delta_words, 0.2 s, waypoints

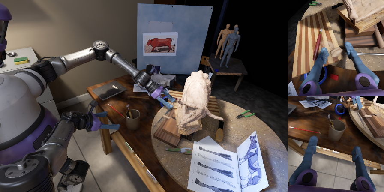R -143 602 585, 65 50 57, 65 0 -76, 100. L 175 602 735, 78 56 -29, -35 0 -94, 48. Camera 736, 2 60 80, 100 -4 0

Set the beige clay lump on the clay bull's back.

R right 0 L right 0 tipaway 0 open 1
